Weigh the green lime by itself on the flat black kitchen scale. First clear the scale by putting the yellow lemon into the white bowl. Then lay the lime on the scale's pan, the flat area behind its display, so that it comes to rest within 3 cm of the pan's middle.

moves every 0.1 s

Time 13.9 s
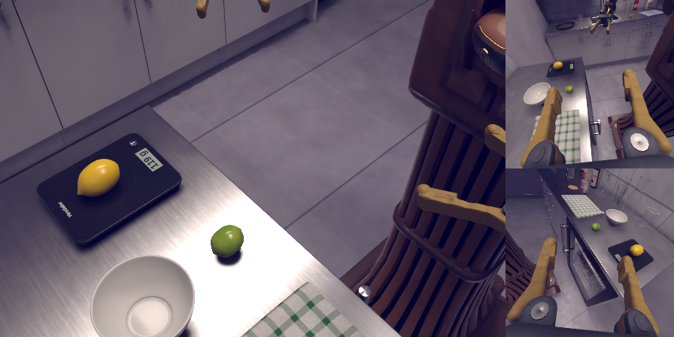C549 R490640459511538408401504490100e523553501 L555615347442532575576487564100e652555326

R502499501 L502499502
R501500501
R499503498501501500500
R495509493502502501500e489510496
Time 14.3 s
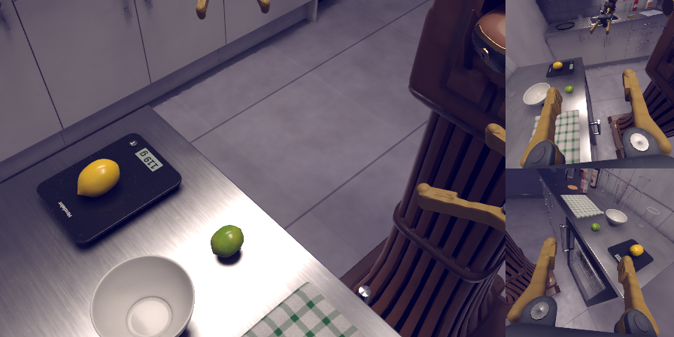C549 R489641458511539408401504490100e523553501 L555615347442532575576487564100e652555326

R490516486503504502500e487514498
R484522479504505502500e485518500
R479527472506507503500e483521501
R475530466507510503500e481524502
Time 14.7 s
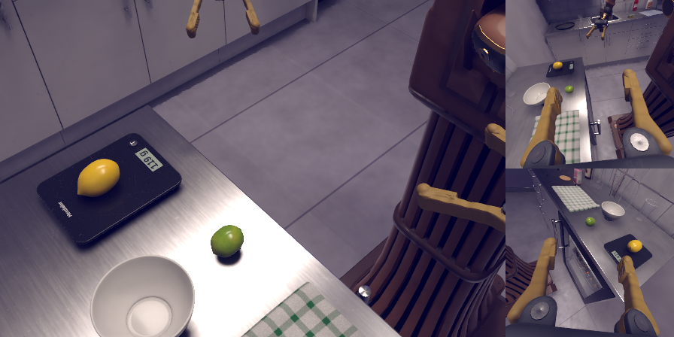C549 R484648451505543410400502496100e521557503 L555615347442532575576487564100e652555326

R471531462508513503500e481526502
R469530460509515502500e480529503
R467526460509518501500e481530503
R467520461509520500500e482531504
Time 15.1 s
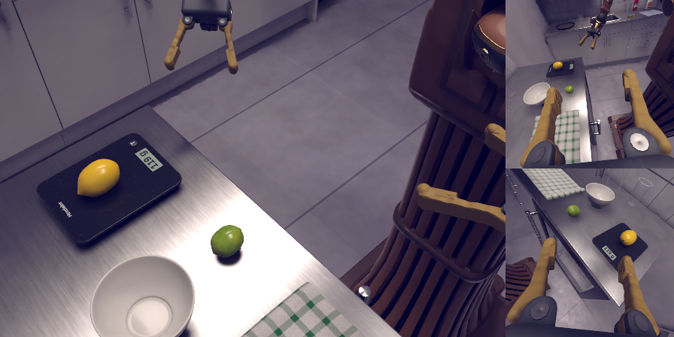C549 R473658437490551415401500512100e517564506 L555615347442532575576487564100e652555326

R468515465510521499500e483531504
R471509471510522497500e484531504
R473503479509523495500e486529504
R477499486508523494500
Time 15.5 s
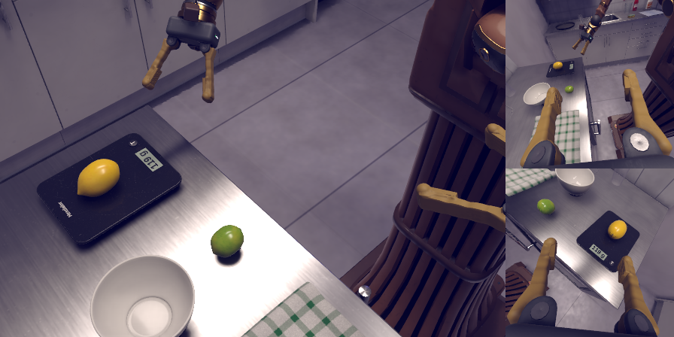C549 R463662426473560425406501534100e514573512 L555615347442532575576487564100e652555326

R481495493508522493500
R486493498508520493500
R490491502507518493500e490518495
R494491505506515494500e491515494
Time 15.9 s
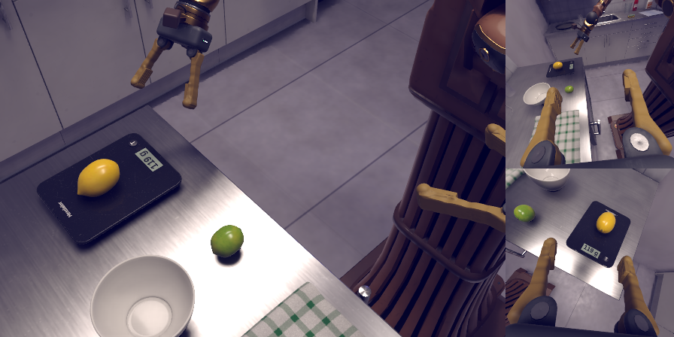C549 R458660424463568437416505554100e514582518 L555615347442532575576487564100e652555326

R496492508504512494500e491510491
R498494508503508495500e491503487
R500495507502505497500e491498484
L502500501
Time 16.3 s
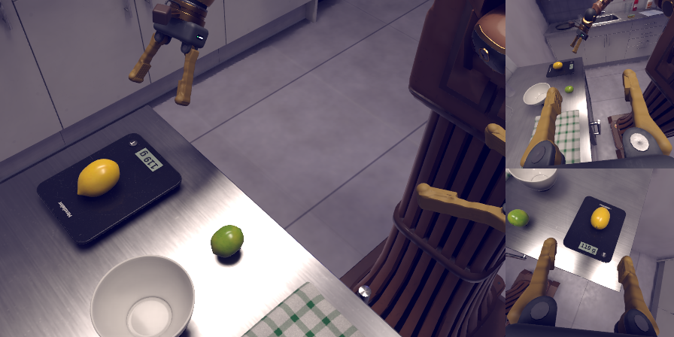C549 R456659425462572442421507561100e514587521 L555615347442532575576487564100e652555326

hold
hold
hold
hold
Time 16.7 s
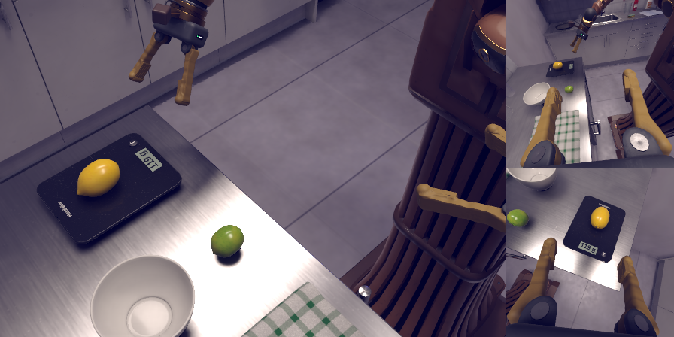C549 R456659425462572443422507562100e514588521 L555615347442532575576487564100e652556326

hold
R503498505
hold
R504498505
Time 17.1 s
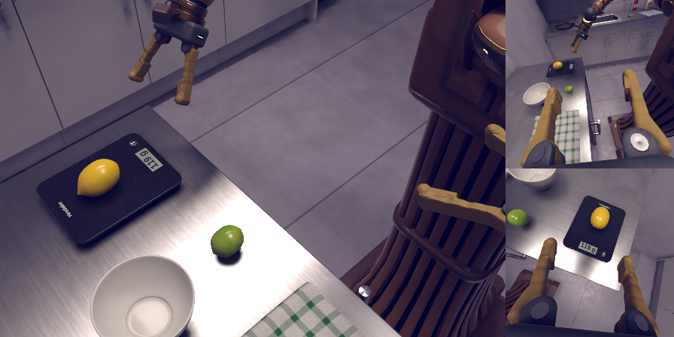C549 R457658425462572442421507561100e514588521 L555615347442532575576487564100e652556326

hold
R503498505
hold
hold
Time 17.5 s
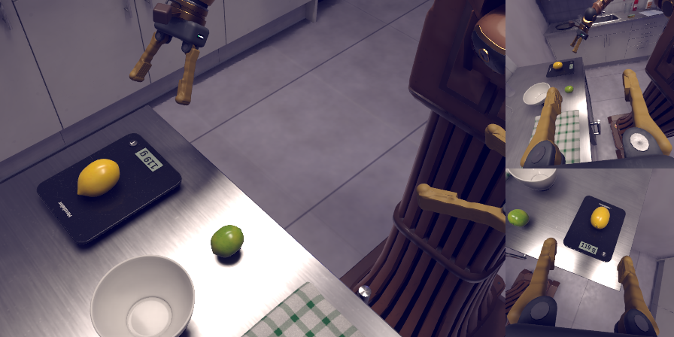C549 R457658425462572443421507561100e514588521 L555615347442532575576487564100e652556326

R497502499499503502500
R492506492498505504500
R485513483497509506500
R480518476496511508500
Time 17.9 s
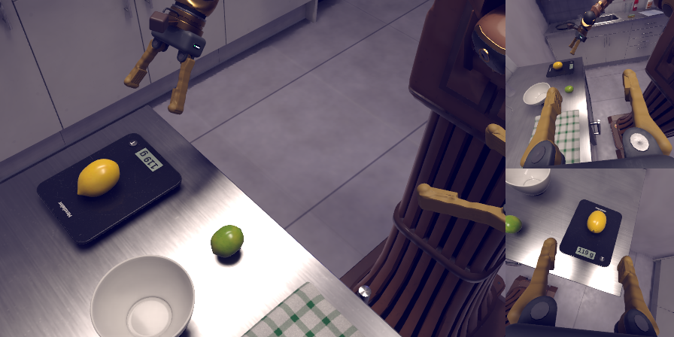C549 R453661421455569444425505566100e512589518 L555615347442532575576487564100e652556326

R475521471495514510500
R473522469494515511500
R475520470494514511500
R478518473494513510500
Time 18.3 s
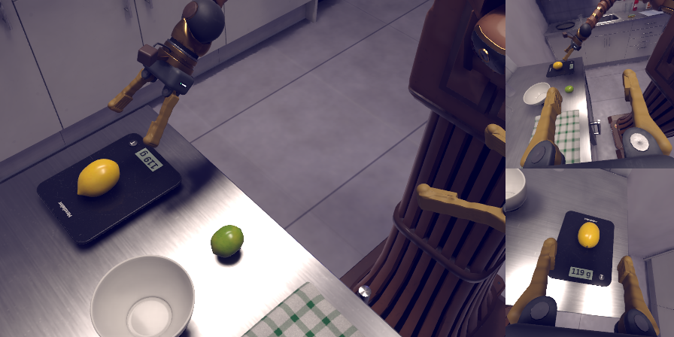C549 R444668411440561448436501576100e505597507 L555615347442532575576487564100e652556326

R484514479495510508500
R488510485496507506500
R494505492498504504500
hold
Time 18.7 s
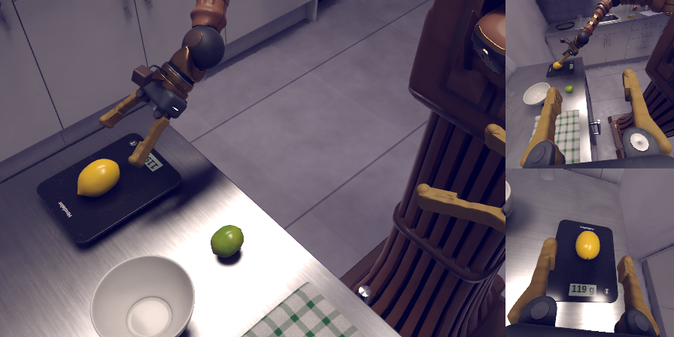C549 R440671406432555451442500581100e501603499 L555615347442532575576487564100e652556326

hold
R501500502500501501500
hold
hold
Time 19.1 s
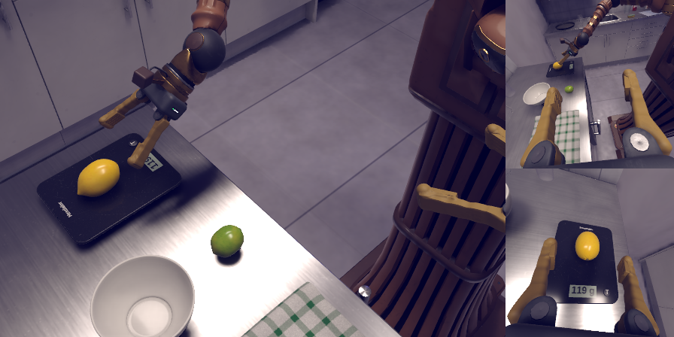C549 R440672406431554452442500582100e501603498 L555615347442532575576487564100e652556326

hold
R496505497
R490512493
R482521488
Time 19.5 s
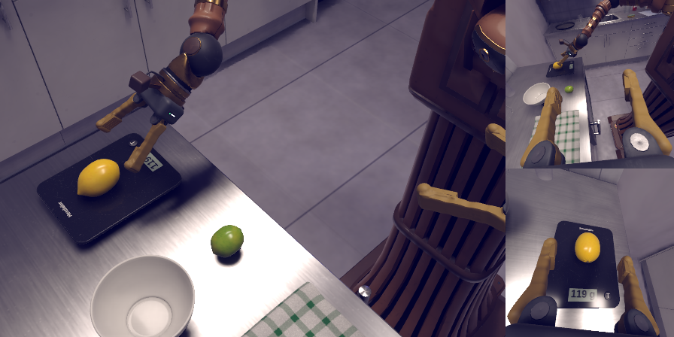C549 R438674404431554452442500582100e500604496 L555615347442532575576487564100e652556326

R477526485500500499500
R478526485
R481523487
R486518490
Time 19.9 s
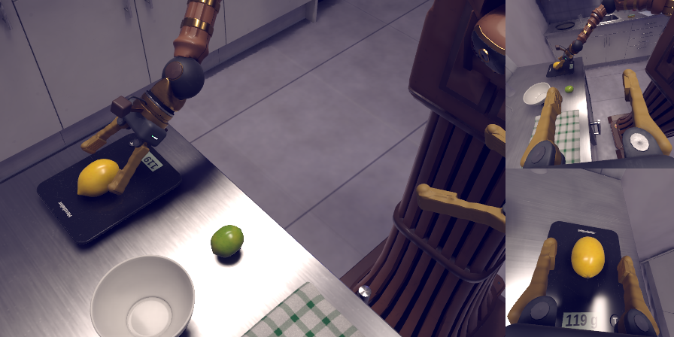C549 R430682399432555452442500582100e499609487 L555615347442532575576487564100e652556326

R490513493
R495509497
hold
hold
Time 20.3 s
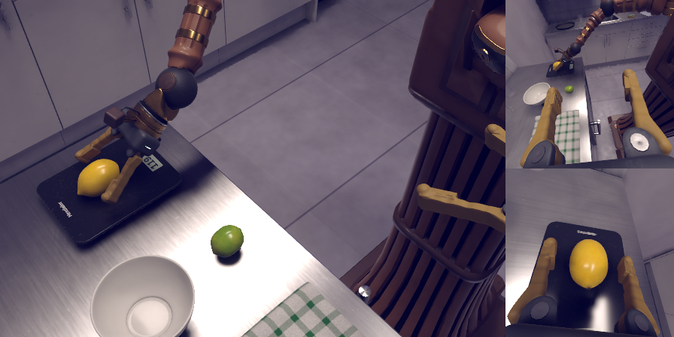C549 R428685397432555451442500582100e498612482 L555615347442532575576487564100e652556326

R501500502500500500460
R502500502500500500460
R502500502500500500460
R502500502500500500467
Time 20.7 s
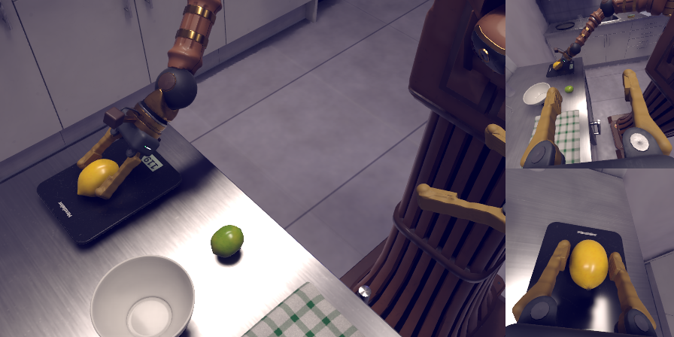C549 R428685397432555451442500582055e498612482 L555615347442532575576487564100e652556326

R502500503
hold
hold
hold
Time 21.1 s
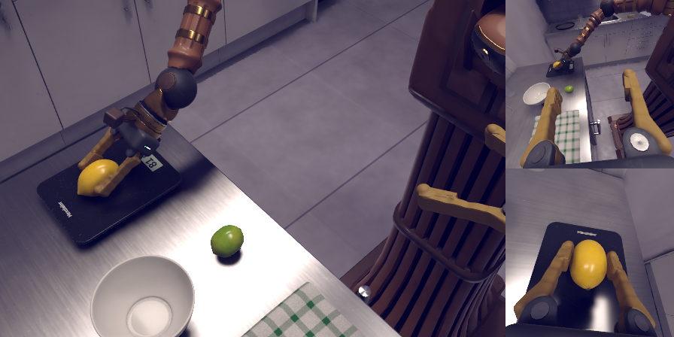C549 R428685397432555451442501582052e499612482 L555615347442532575576487564100e652556326

hold
hold
R502500503
hold
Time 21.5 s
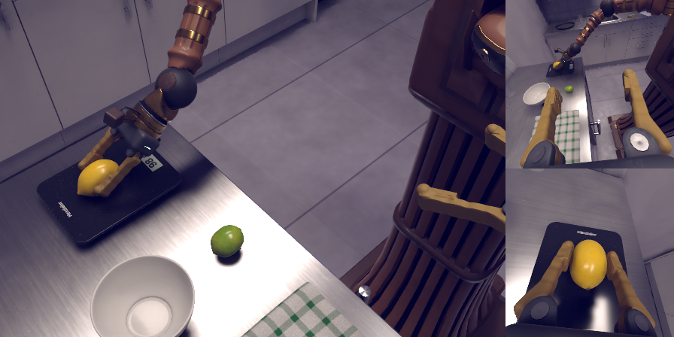C549 R428685397432555451442501582052e499612482 L555615347442532575576487564100e652556326

hold
R503492501
R505482498501500500500
R508468490501499499500
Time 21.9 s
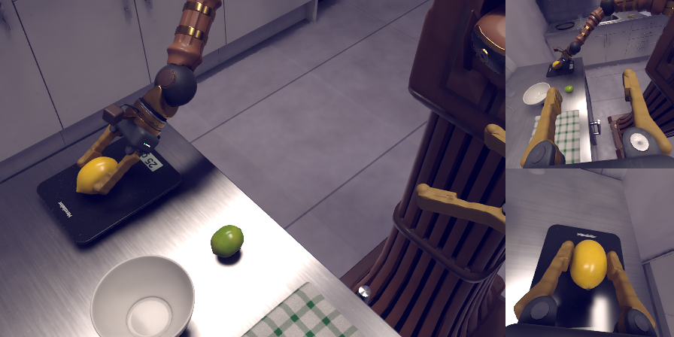C549 R428682396432555451442500581052e498611483 L555615347442532575576487564100e652556326

R513460482502498499500
R518457471503497498500
R524461462504495496500
R529470454505494495500
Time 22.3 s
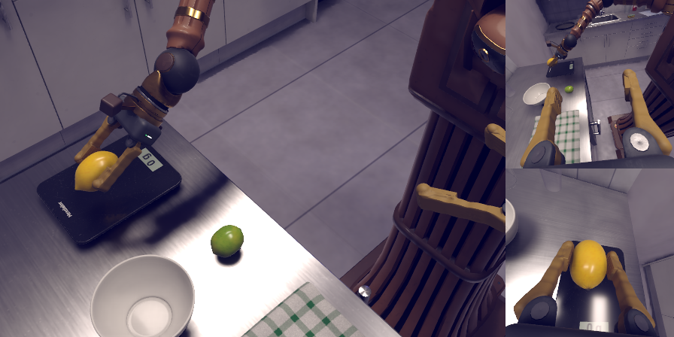C549 R433669386435558450439500579052e498600478 L555615347442532575576487564100e652556326

R532479449505493495500
R534489446506493494500
R535496444506492494500
R536501443506492494500
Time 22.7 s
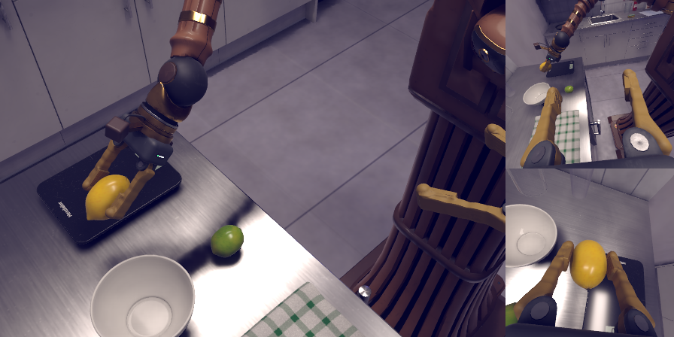C549 R443665368443565449432499574052e501591463 L555615347442532575576487564100e652556326

R537502443505492495500
R537505444505492495500
R536506446504493496500
R534508452504494496500
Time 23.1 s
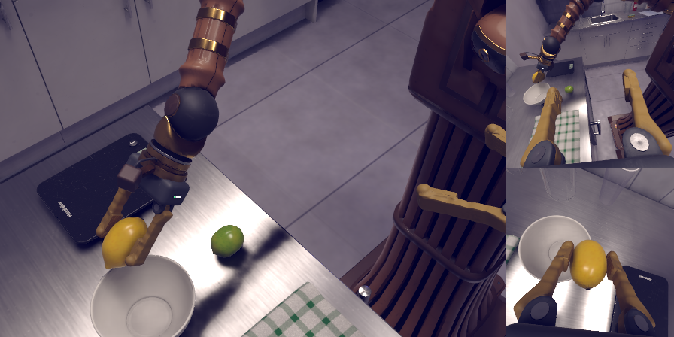C549 R452667348451570448426499568052e507590444 L555615347442532575576487564100e652556326

R530508460503495497500
R525508471
R519506480501498499500
R514503490
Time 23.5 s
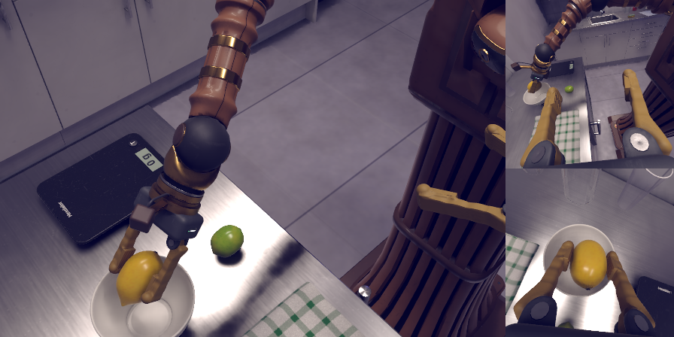C549 R459670337455573448424499565052e512595433 L555615347442532575576487564100e652556326

hold
hold
hold
hold
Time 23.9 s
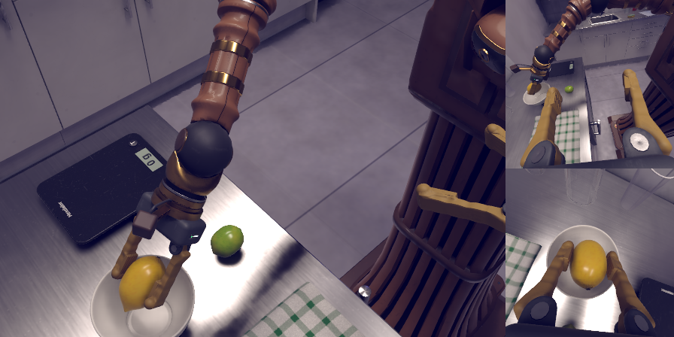C549 R459670336456573448424500565052e513596432 L555615347442532575576487564100e652556326

hold
R506506503499500501500
R505516503
R505528502
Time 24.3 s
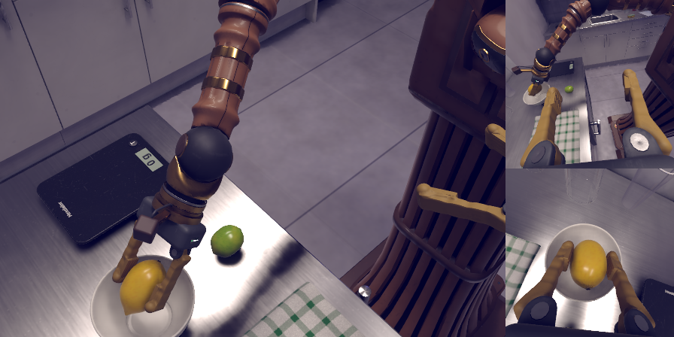C549 R459674336456573448424500565052e513598431 L555615347442532575576487564100e652556326

R505533502498500501500
R506531503
R506525504499500501500
R507518505
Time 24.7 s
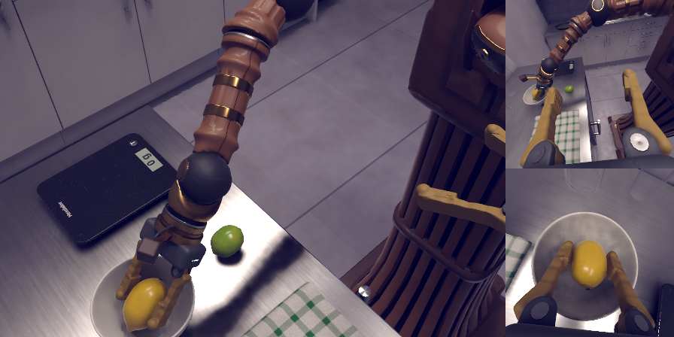C549 R458684335455572447424500565052e514607428 L555615347442532575576487564100e652556326

R508514505
R508507506
R509502506500500501517
hold
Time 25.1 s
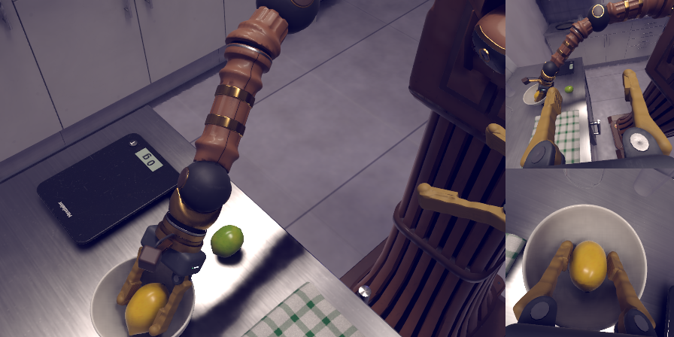C549 R458688335455572447424500565062e516612427 L555615347442532575576487564100e652555326

hold
hold
R509495507
hold
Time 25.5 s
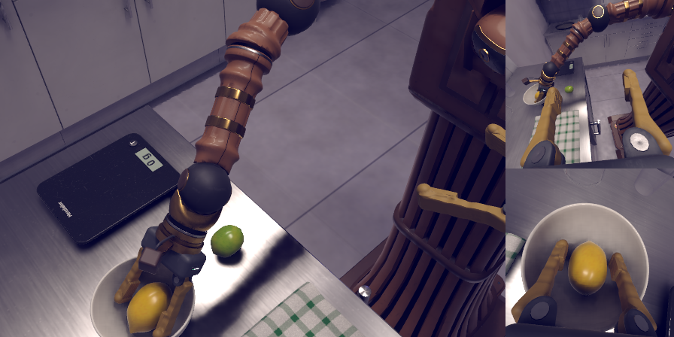C549 R458688335455572447424500565069e516612427 L555615347442532575576487564100e652556326

hold
hold
hold
hold
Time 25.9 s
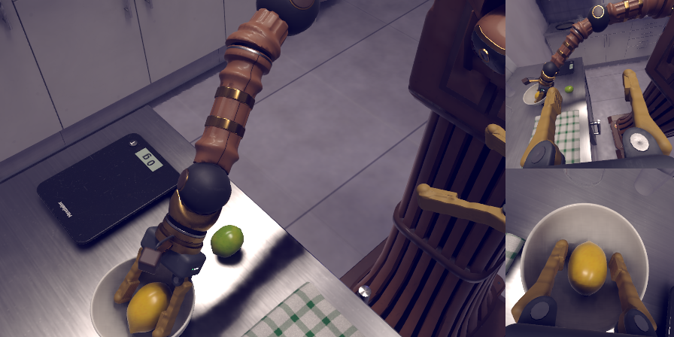C549 R458688335455572447424500565069e516612427 L555615347442532575576487564100e652556326

R510495507
hold
hold
hold
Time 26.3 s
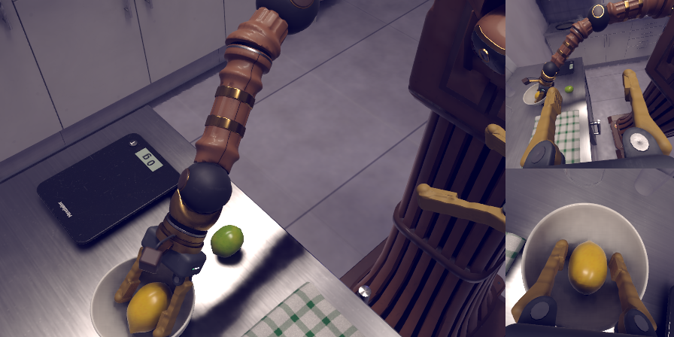C549 R458688335455572447424500565069e516612427 L555615347442532575576487564100e652556326

R509495507499500500500
hold
hold
R510487507
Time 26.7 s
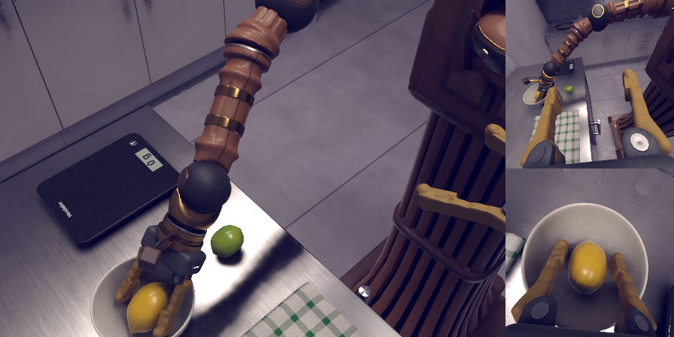C549 R458688335456572447424501565069e515612428 L555615347442532575576487564100e652556326

R511477508
R513464512
R518457518499501501500
R526456529498502502500e490458521
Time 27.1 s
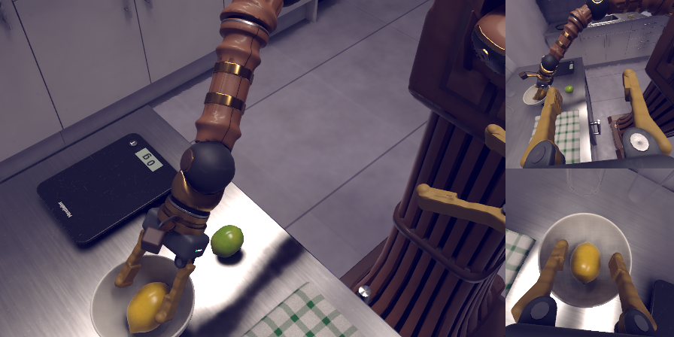C549 R460678338455572447423499564069e513602430 L555615347442532575576487564100e652556326

R535460539497503502500
R542470548496504503500
R546481553495505504507
R548493555494504505500
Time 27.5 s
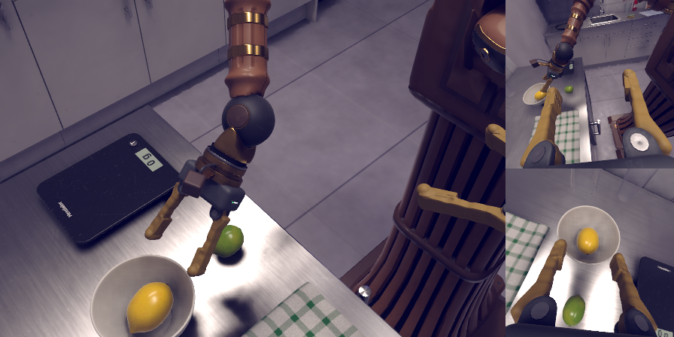C549 R472668352450567445426499567076e508587444 L555615347442532575576487564100e652555326

R549501554494504505512
R548508552493504506500
R547515550494504506504
R541522545494503505500
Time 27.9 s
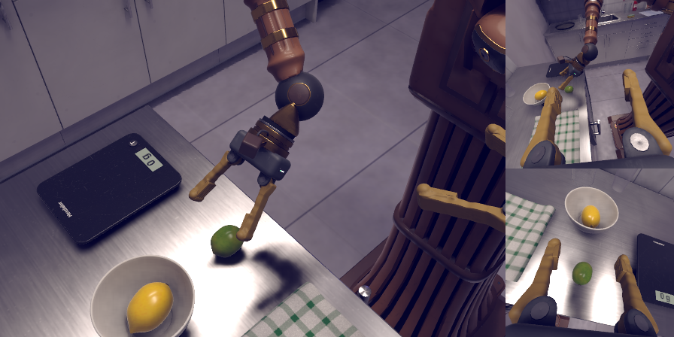C549 R487671368444560443428499570089e503589458 L555615347442532575576487564100e652555326

R535525538496503504500
R525525528497502502500
R518521519
R510514511499501501500
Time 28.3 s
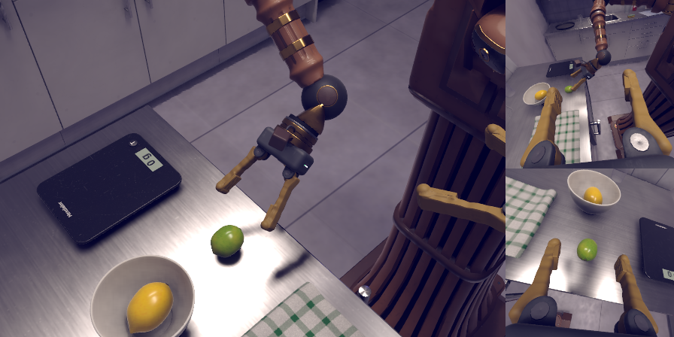C549 R495678376442557442430500571089e500597461 L555615347442532575576487564100e652555326

hold
R503503503
hold
R502500502
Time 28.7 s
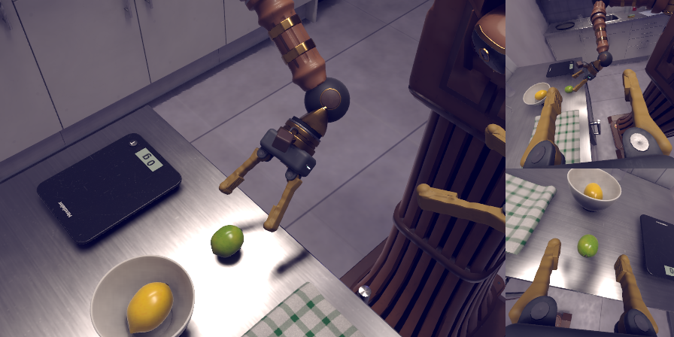C549 R496680377441556442430500571089e500599460 L555615347442532575576487564100e652555326

hold
R499502499
R495508495
R489515489501500499500
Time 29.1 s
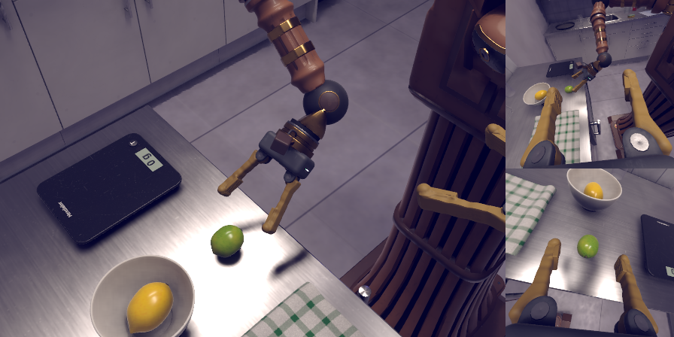C549 R495681376441556442430500572089e500600460 L555615347442532575576487564100e652555326

R484521485
R483523483502500498500
R484521485
R487517488
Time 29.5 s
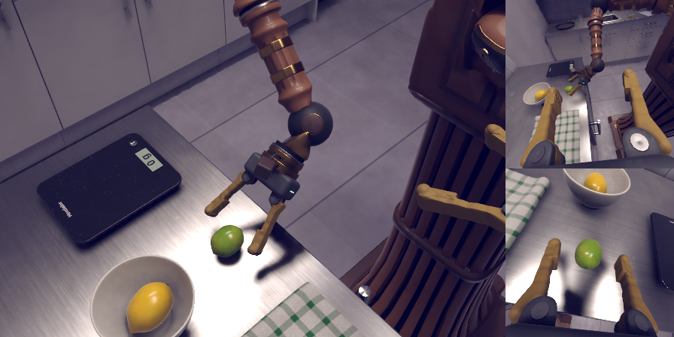C549 R489688371442558443430500572089e501604456 L555615347442532575576487564100e652555326

R490513490
R494509494
R497505497
hold
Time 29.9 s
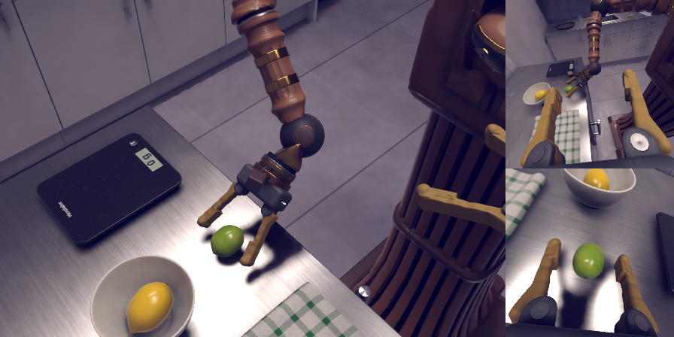C549 R486691368442558443430500572089e502606454 L555615347442532575576487564100e652555326

hold
R501500501500500500460
R501500501500500500460
R501499501500500500460
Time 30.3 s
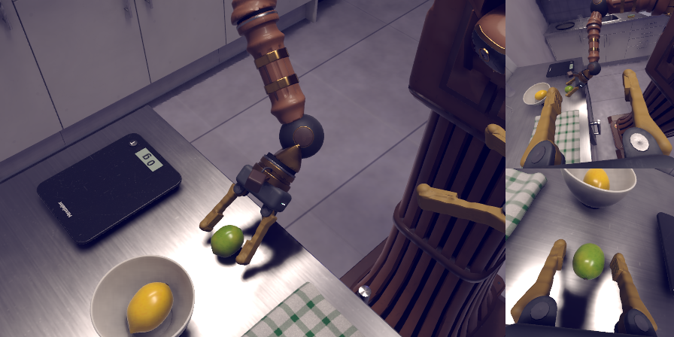C549 R486691368442558443430500571065e502607454 L555615347442532575576487564100e652555326

R502499502500500500466
hold
hold
hold
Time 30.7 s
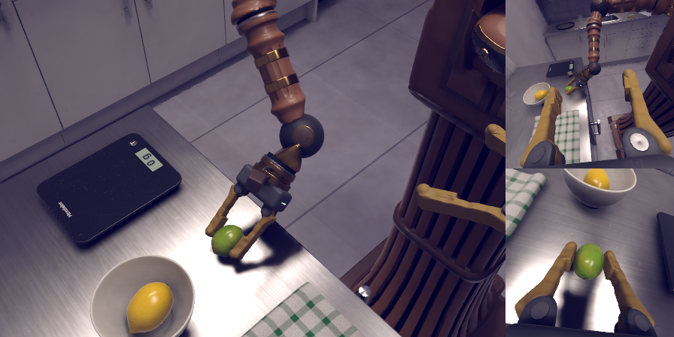C549 R486691368442558443430500571043e502607454 L555615347442532575576487564100e652555326

hold
hold
R501500501
hold
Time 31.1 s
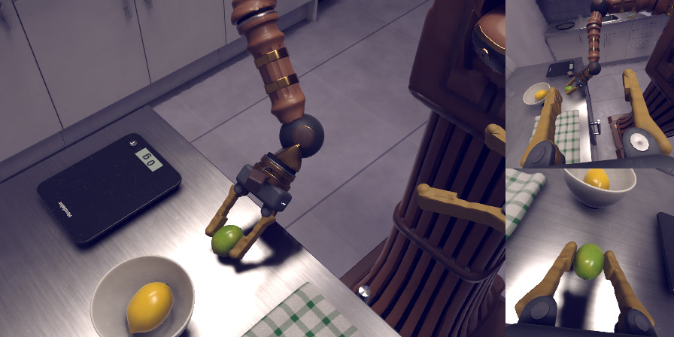C549 R486691368442558443430500571043e502607454 L555615347442532575576487564100e652555326

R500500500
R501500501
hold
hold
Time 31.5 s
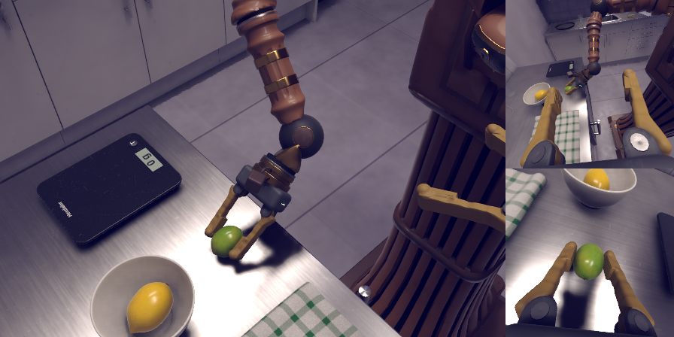C549 R486691368442558443430500571043e502607454 L555615347442532575576487564100e652555326

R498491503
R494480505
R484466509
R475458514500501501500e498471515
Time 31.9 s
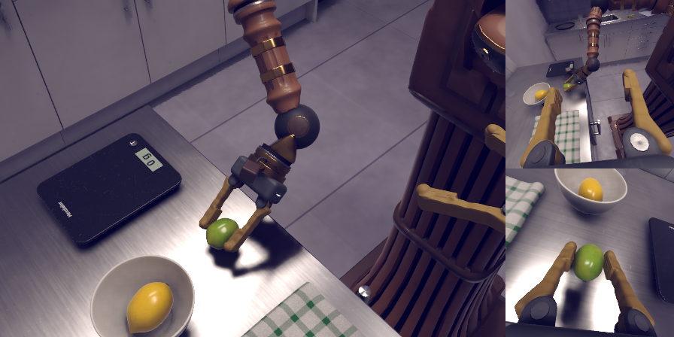C549 R483685369442558443430500571045e501603456 L555615347442532575576487564100e652555326

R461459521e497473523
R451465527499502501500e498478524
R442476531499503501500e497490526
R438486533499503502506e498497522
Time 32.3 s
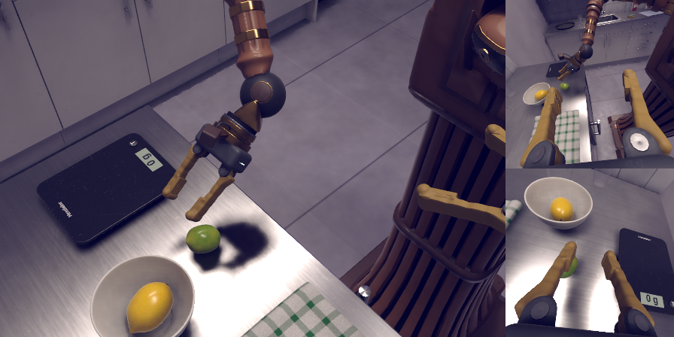C549 R467675377440557444432500573043e500594467 L555615347442532575576487564100e652556326

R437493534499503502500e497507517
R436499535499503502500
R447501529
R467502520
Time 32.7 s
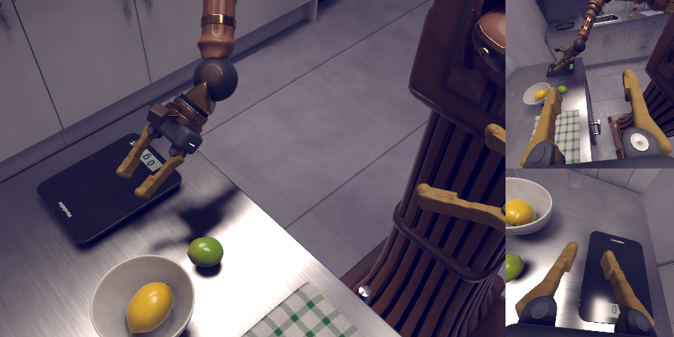C549 R448674386438555445434500575040e499595477 L555615347442532575576487564100e652555326

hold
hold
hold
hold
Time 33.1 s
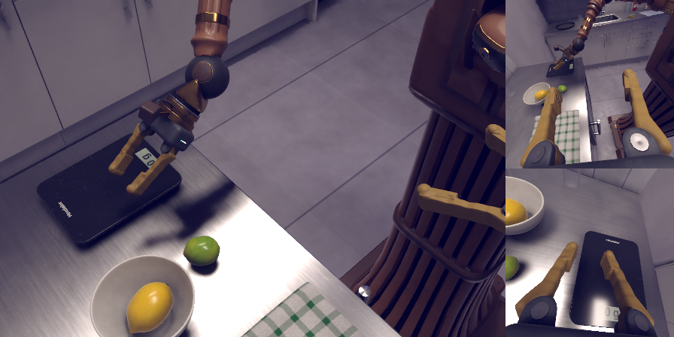C549 R445674387437555445434500575040e499596478 L555615347442532575576487564100e652555326

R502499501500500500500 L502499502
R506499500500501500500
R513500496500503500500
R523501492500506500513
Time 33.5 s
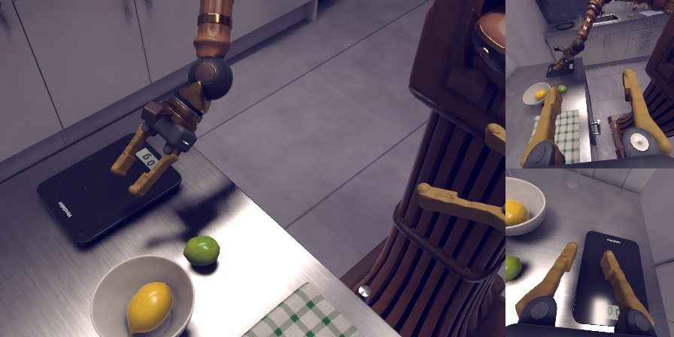C549 R447674387437555446435500576040e499596478 L555615347442532575576487564100e652555326

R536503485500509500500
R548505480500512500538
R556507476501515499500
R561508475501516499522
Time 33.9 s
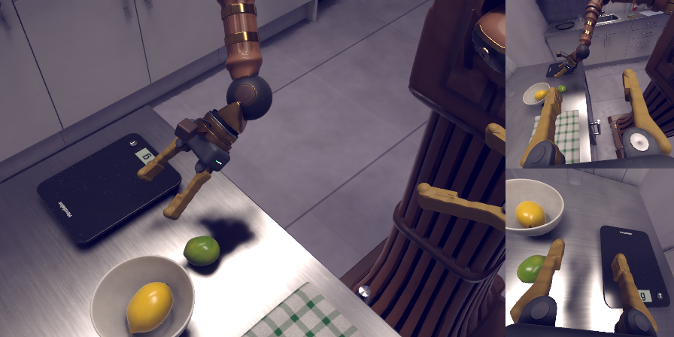C549 R462676380430556455446501584082e499596468 L555615347442532575576487564100e652555326

R562508474501516499500
R560508475501516500500
R554508478501514500500
R546508482501512500500
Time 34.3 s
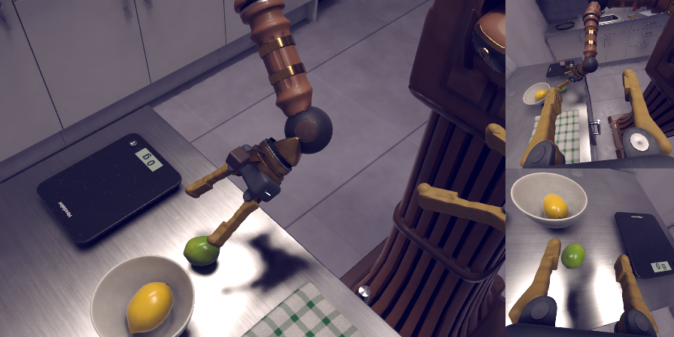C549 R480678371424556467461500592089e504599449 L555615347442532575576487564100e652555326

R536506486500509500500
R525505491500507500500
R515503495
R507501499
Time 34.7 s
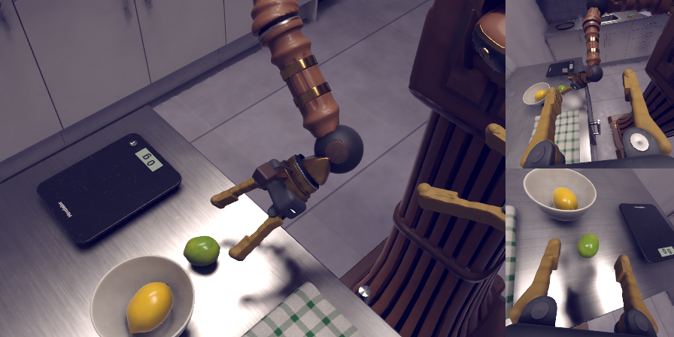C549 R488680368422556473468500595089e508602440 L555615347442532575576487564100e652555326

hold
hold
R495505499
R489511497
